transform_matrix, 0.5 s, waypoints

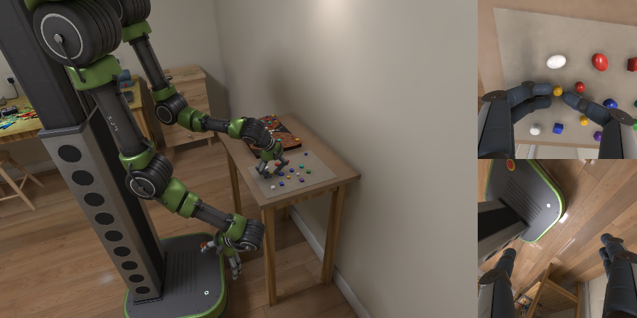R 257 -248 631, -29 8 -95, 73 -63 -28, 126, tips 0 -75 146, 12 74 147, -12 74 147. L 507 3 784, 0 0 -100, 98 21 0, 14, tips 0 16 129, 12 -15 130, -12 -15 130. Base. Camera 329 -868 1505, 5 81 -58, 99 -12 -9
right matrix: 0.620 0.728 -0.292 0.257 0.775 -0.627 0.083 -0.248 -0.122 -0.278 -0.953 0.631; gripper: 0.126; thumb: 0.000 -0.075 0.146; index: 0.012 0.074 0.147; middle: -0.012 0.074 0.147
left matrix: -0.210 0.978 -0.001 0.507 0.978 0.210 0.001 0.003 0.001 0.000 -1.000 0.784; gripper: 0.014; thumb: 0.000 0.016 0.129; index: 0.012 -0.015 0.130; middle: -0.012 -0.015 0.130
base: 0.000 0.000 0.000

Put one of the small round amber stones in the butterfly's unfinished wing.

right matrix: 0.620 0.728 -0.292 0.257 0.775 -0.627 0.083 -0.248 -0.122 -0.277 -0.953 0.631
left matrix: -0.210 0.978 0.000 0.507 0.978 0.210 0.001 0.003 0.001 0.000 -1.000 0.780; gripper: 0.005; thumb: 0.000 0.011 0.129; index: 0.012 -0.011 0.130; middle: -0.012 -0.010 0.130
